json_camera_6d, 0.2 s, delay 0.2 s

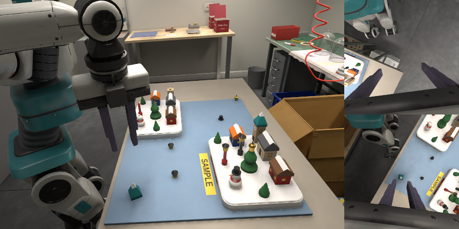R -107 60 485, 2 80 60, 92 -25 31, 34. L -311 -358 1057, 6 86 51, -55 -39 74, 128. Base. Camera 473, -6 -86 -51
{"right": {"position": [-0.107, 0.060, 0.485], "rotation": [-0.394, -0.550, 0.736, 0.919, -0.250, 0.305], "gripper": 0.034}, "left": {"position": [-0.311, -0.358, 1.057], "rotation": [-0.833, 0.327, -0.447, -0.550, -0.394, 0.737], "gripper": 0.128}, "base": [0.000, 0.000, 0.000]}

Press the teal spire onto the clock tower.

{"right": {"position": [-0.103, 0.126, 0.524], "rotation": [-0.395, -0.549, 0.737, 0.919, -0.249, 0.306], "gripper": 0.042}, "left": {"position": [-0.311, -0.359, 1.057], "rotation": [-0.833, 0.327, -0.447, -0.550, -0.394, 0.736], "gripper": 0.128}, "base": [0.000, 0.000, 0.000]}
